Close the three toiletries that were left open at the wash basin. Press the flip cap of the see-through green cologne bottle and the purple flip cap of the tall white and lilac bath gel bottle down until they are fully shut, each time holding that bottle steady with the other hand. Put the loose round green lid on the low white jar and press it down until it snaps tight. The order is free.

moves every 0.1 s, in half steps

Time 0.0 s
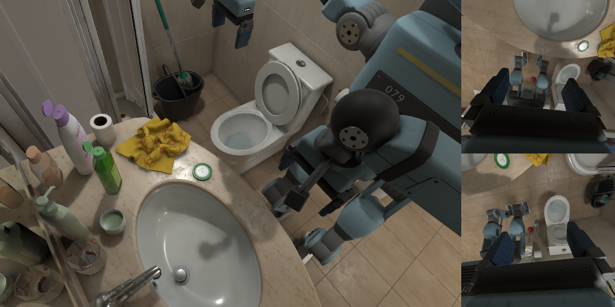C556 R510610418500600500440500580094e542567513 L545604304500600500440500580094e628572250

hold
R500504500 L500504500
R500516500e500516500 L500516500e500516500
R500530500e500530500 L500530500e500532500
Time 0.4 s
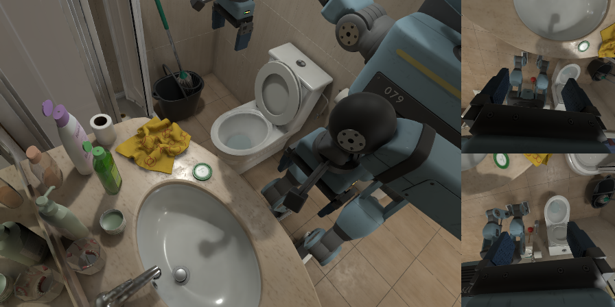C556 R510613418500600500440500580094e542568513 L545607304500600500440500580094e628573250

R500542500e500540500 L500542500e500540500
R498550500e498544500 L498550500e500544498
R500546500e498544500 L500546498e500544498
R500538500e500540500 L500540500e500540500
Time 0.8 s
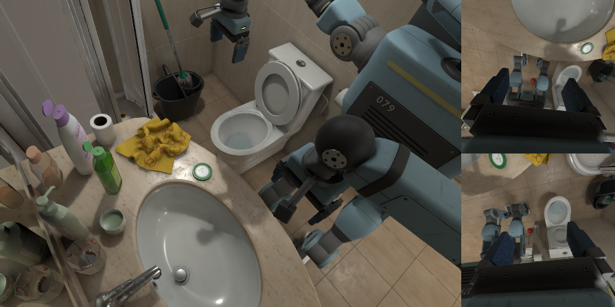C556 R510623418500600500440500580094e542578513 L545617304500600500440500580094e628583249

R500540500e500540500 L500540500e500540500
R500540500e500540500 L500540500e500540500
R500542500e500540500 L500540500e500540500
R500538500e500538500 L500536500e500538500
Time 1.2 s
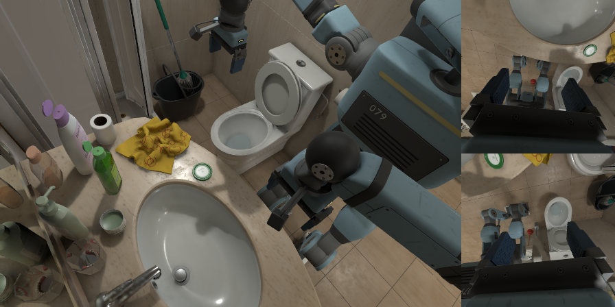C556 R510631418500600500440500580094e542587513 L545625304500600500440500580094e628592249

R500534500e500536500 L500534500e500536500
R500534500e500536500 L500536500e500536500
R500534500e502536500 L500534500e500534500
R500524500e502532498 L500524500e502530502
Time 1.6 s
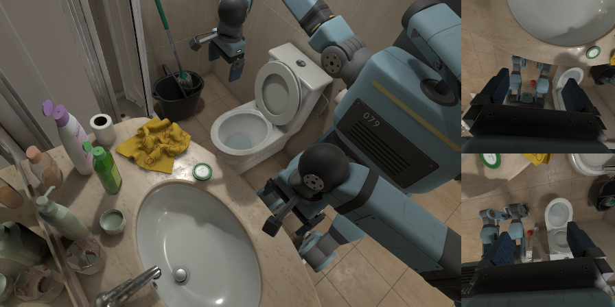C556 R510639418500600500440500580094e542595513 L545634304500600500440500580094e628600250

R500510500 L500510500
hold
hold
hold
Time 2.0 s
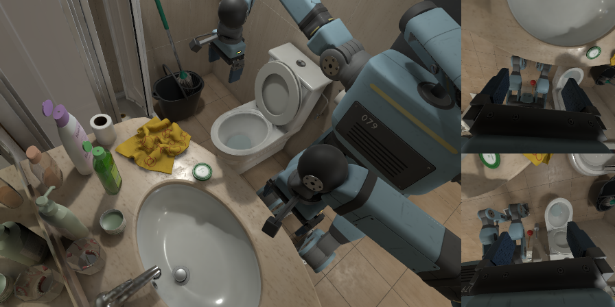C556 R510640418500600500440500580094e542597513 L545634304500600500440500580094e628602250

hold
R491524505497498506500
R482548509492498511500
R473572514488498514500
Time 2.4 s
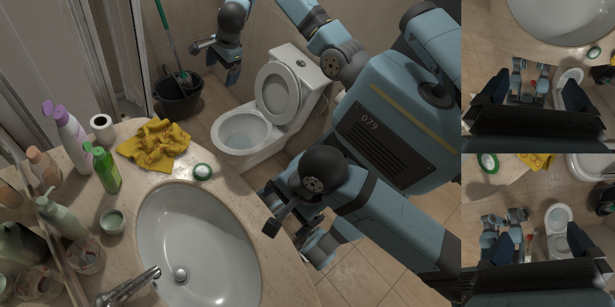C556 R508647419494600496439500579094e542603515 L545634304500600500440500580094e628602250

R467590515485496518500
R467600503485494520500
R469602489484496522500
R475596469484496522500
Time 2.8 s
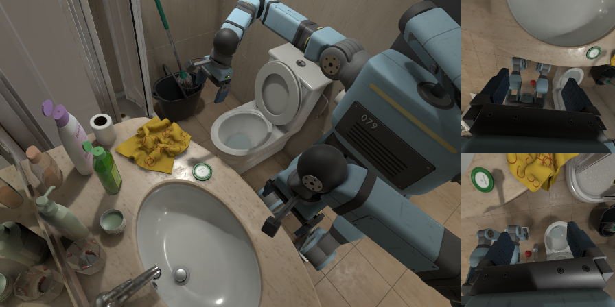C556 R501669419480597483436500577094e542638520 L545634304500600500440500580094e628602250

R479588454485496520500e498562489
R488568447488496514500e488570476
R495552442490498511500e482592461
R498544439492498509500
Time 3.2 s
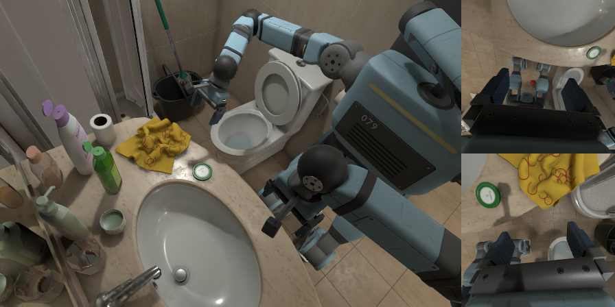C556 R498683407471592475435500576094e539655515 L545634304500600500440500580094e628602250

R502540423492498509500
R507538408492498509500
R511532398493498507500
R513528399495500505500e476586399
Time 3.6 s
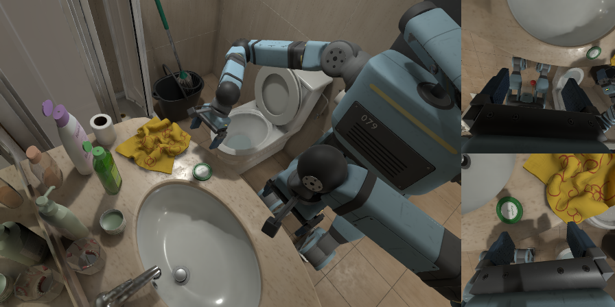C556 R500690389466589470433500575094e534678497 L545634304500600500440500580094e628602250

R512526403495500505500e482574402
R511524411495498505500e488556413
R509516435e492536436
R507510459498500502500
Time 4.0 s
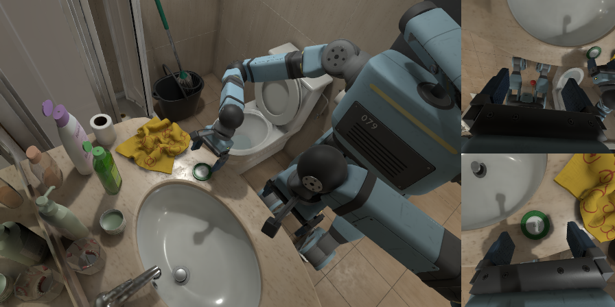C556 R502696369464587467433500574094e531691478 L545634304500600500440500580094e628602250

R503506480498500502500
hold
hold
hold
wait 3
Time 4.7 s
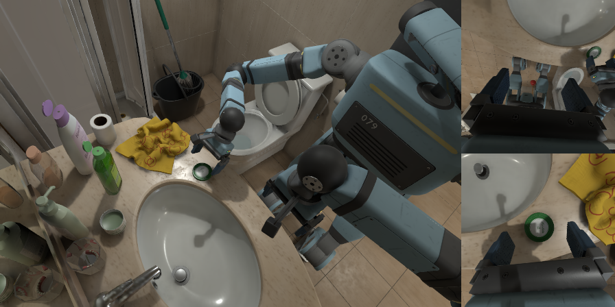C556 R502696367463587466433500574094e531692476 L545634304500600500440500580094e628602250

R489518490
R479536480
R481542481
R490536488
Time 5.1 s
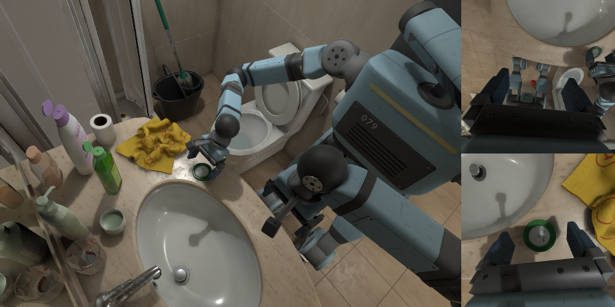C556 R499702364463587467433500574094e531694474 L545634304500600500440500580094e628602250

R495532493
R498528498e510512500
R500518500
hold
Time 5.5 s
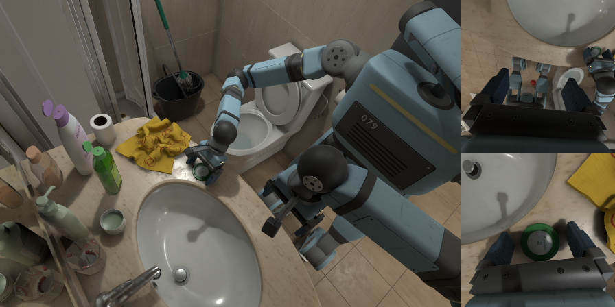C556 R498708363463587466433500574094e533696473 L545634304500600500440500580094e628602250

R500502500500500500460
R500502500500500500460
R500502500500500500460
R498502502500500500460
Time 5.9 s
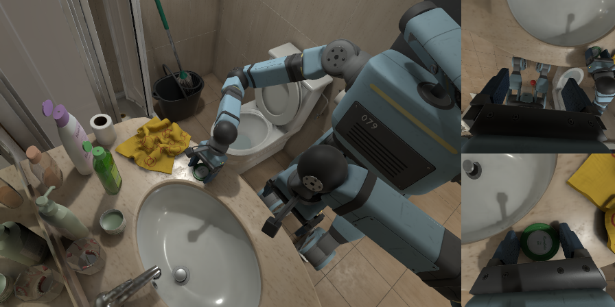C556 R499708363463587466433500574071e533696473 L545634304500600500440500580094e628602250

R498502502500500500490
R498502500500500500490
R500502500500500500490
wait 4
R493480495500502500500
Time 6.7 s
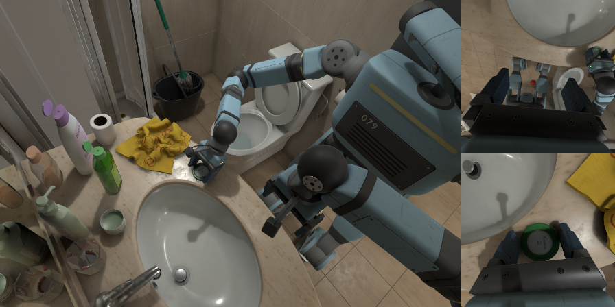C556 R498708363463586466433500574071e533696474 L545634304500600500440500580094e628602250

R482456485500504500500
R457450467500510500500e473494443
R436458447500516500500e471498418
R423466437500518500500e469492406
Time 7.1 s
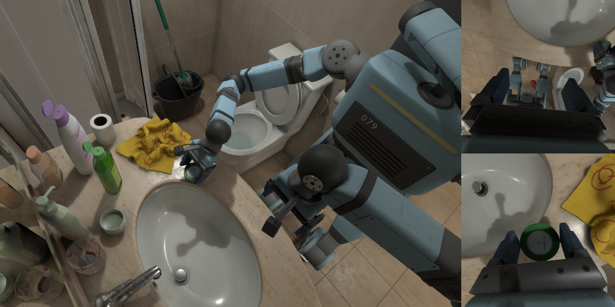C556 R489699356461587469439500579071e527694462 L545634304500600500440500580094e628602250

R420472434500520500500e471486404
R420476432500520500500e466468411
R420476432500518502500e462452421
R418476434500512502500e468454422
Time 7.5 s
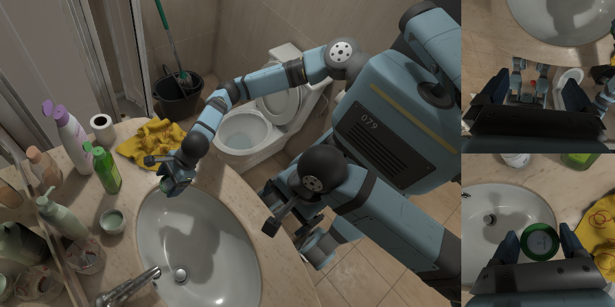C556 R472693341457587476451500587071e520688442 L545634304500600500440500580094e628602250

R418478434e470448424
R416478433498494502500e471438432
R415476435498484502500e477438433
R419478438500476500500e478430436
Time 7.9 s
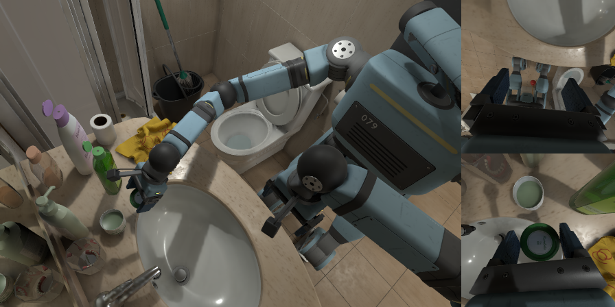C556 R453688327458587474448500585071e514675426 L545634304500600500440500580094e628602250

R424482443500472502500
R440484458498476502500
R462490471498484502500
R482496487500492502500
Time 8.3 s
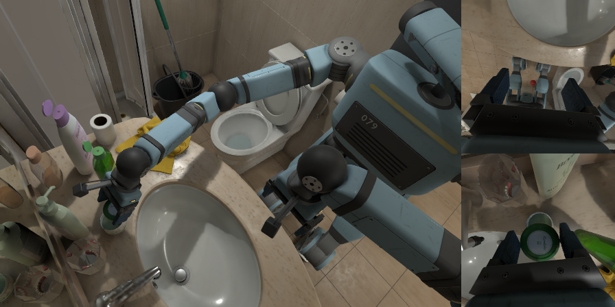C556 R441685317463587468435500576071e512664414 L545634304500600500440500580094e628602250

R494500497
hold
hold
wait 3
R489520490
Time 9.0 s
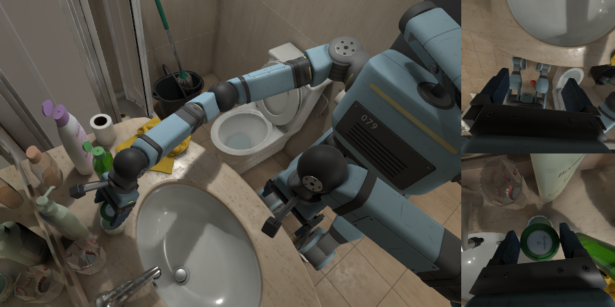C556 R439685316462587467433500574071e512664413 L545634304500600500440500580094e628602250

R481540483
R485540483
R491530490
R496522497
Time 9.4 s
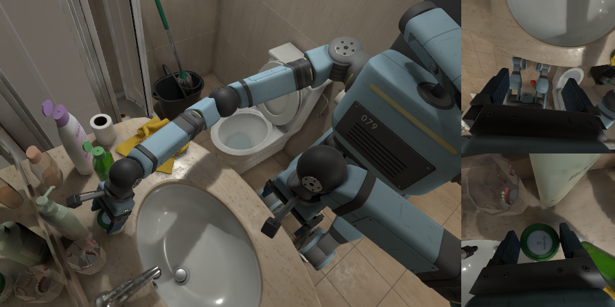C556 R436693313463587467433500574071e514664408 L545634304500600500440500580094e628602250

R498520500
R500520498
R500522498
R500524500
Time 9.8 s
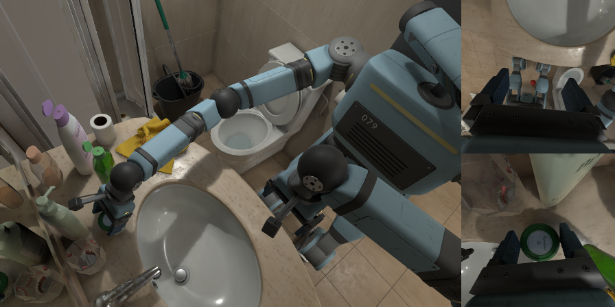C556 R436696313463586466433500574071e514665407 L545634304500600500440500580094e628602250

R498532502
R496538501
R496536501500500498500
hold
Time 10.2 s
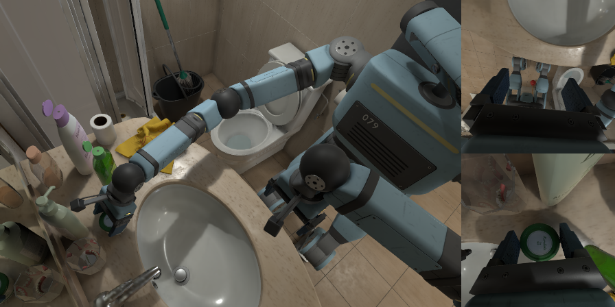C556 R436697313462586466433500574071e515666407 L546634304500600500440500580094e628602250

R496536501
hold
R496532501
R496522501
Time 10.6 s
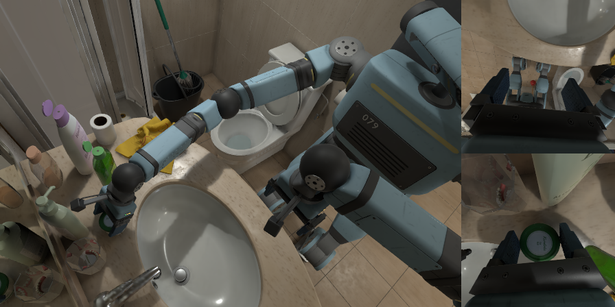C556 R436698313462586465433500574071e515666408 L545634304500600500440500580094e628602250

R496510501
R496498501
R496488501
R498486502
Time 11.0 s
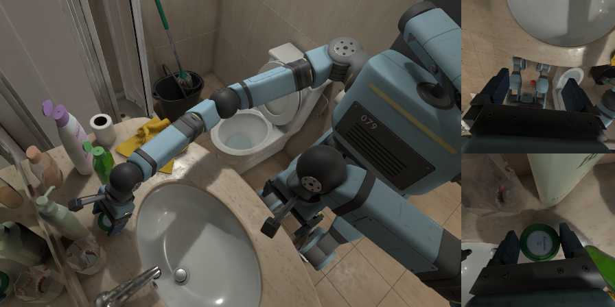C556 R436697313463587466433500574071e514665408 L544634304500600500440500580094e628602250

R502488500
hold
hold
R500506500
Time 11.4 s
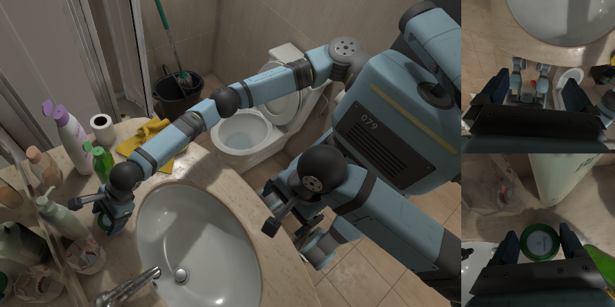C556 R436696313463587466433500574071e514665408 L545634304500600500440500580094e628602250

R500510500e505510495
R500510500
R500510500
hold
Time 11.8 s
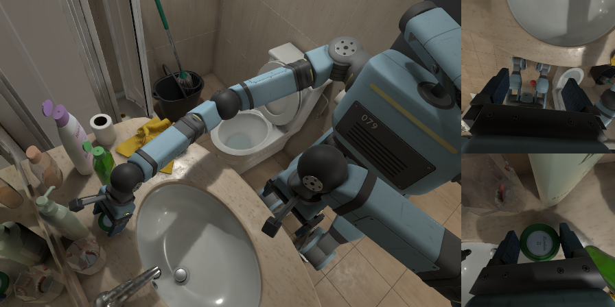C556 R436698313463586466433500574071e515666407 L545634304500600500440500580094e628602250

R500506500502500500516
hold
hold
hold
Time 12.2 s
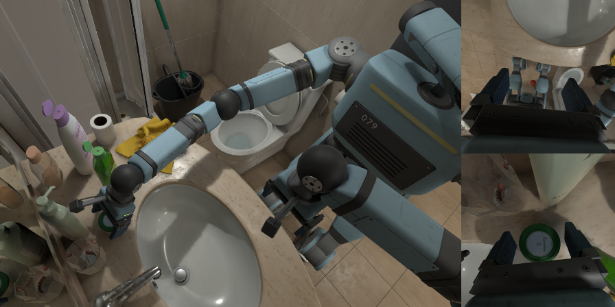C556 R436699313463587467433500574087e515666407 L545634304500600500440500580094e628602250

R502494502
R505474505498502502500
R511456508495508503500
R520454513492518509500
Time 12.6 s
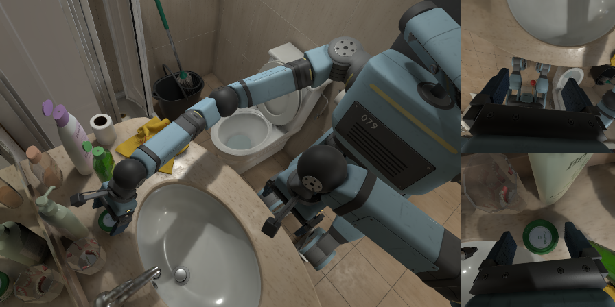C556 R438692314459585467437500577087e514666410 L545634304500600500440500580094e628602250

R525462518490526514507e485502554
R527470519489530516500e487502553
R525474520489530516500
R523480522491530519500
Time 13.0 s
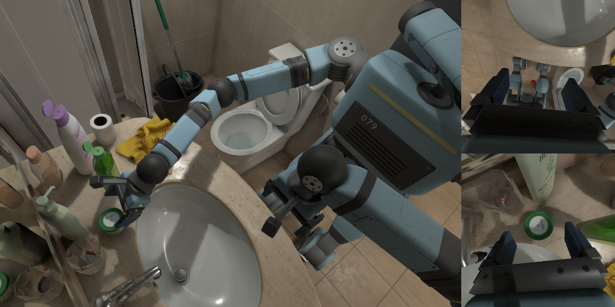C556 R444685319442576471456500590087e511668421 L545634304500600500440500580094e628602250

R520480526491530519500e496502534
R519484532493530519500e490484537
R514488537495530519500e485468540
R508492548495532519500e483462540
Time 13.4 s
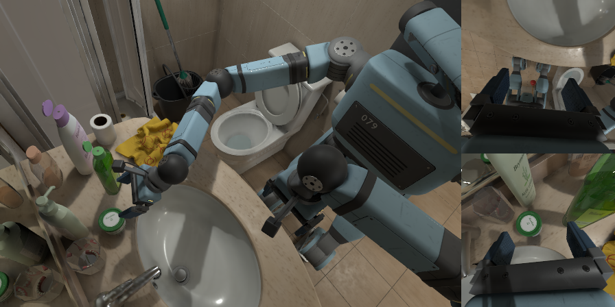C556 R447682327425564483478500598094e509665429 L545634304500600500440500580094e628602250

R502496561497532520500e485462542
R494498572497530520500e486460546
R489498577499526518500e488458547
R490500563500520512500e492462539
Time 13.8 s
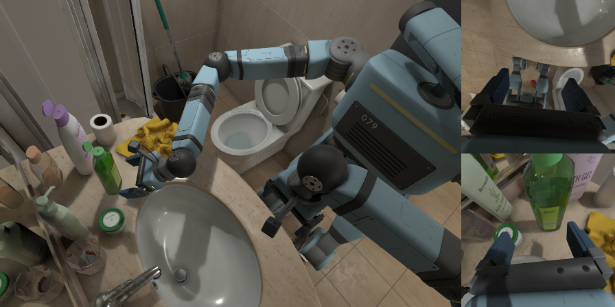C556 R447681341415553498497500600094e506656439 L545634304500600500440500580094e628602250

R493502543501514508500e494470523
R496502522501508504500e496482510
hold
hold
hold
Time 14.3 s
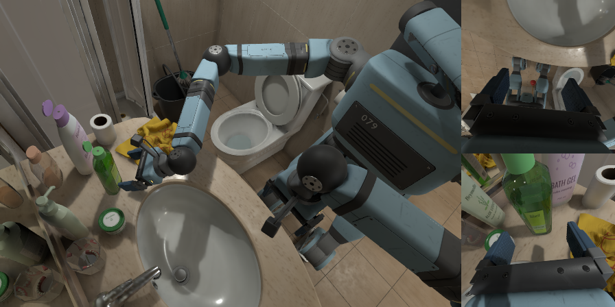C556 R446682347413550504504500600094e505652443 L545634304500600500440500580094e628602250

hold
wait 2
R474504500e496482489
R449508500500502500500e496476487
R443508501e497486481
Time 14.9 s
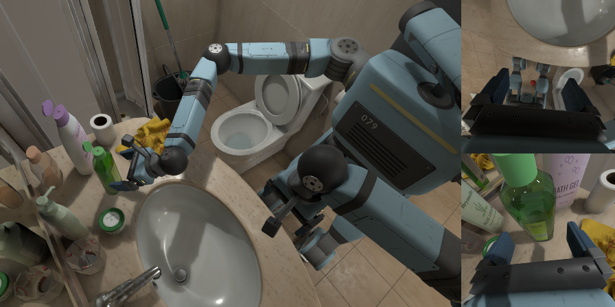C556 R438683346413550505505500600094e505649441 L545634304500600500440500580094e628602250

R449508502e498488486
R457504501e496476485
R467500501
R482500501
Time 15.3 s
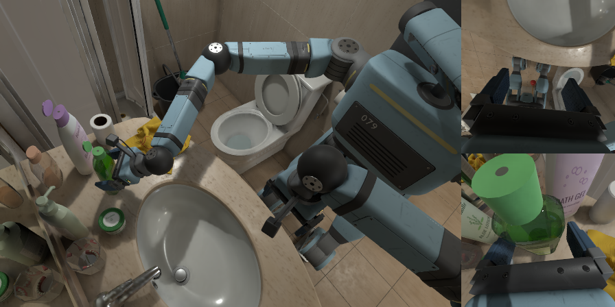C556 R430684347413550505505500600094e504645437 L545634304500600500440500580094e628602250

hold
hold
R500500500500500500460
R500500500500500500460
R500500500500500500460
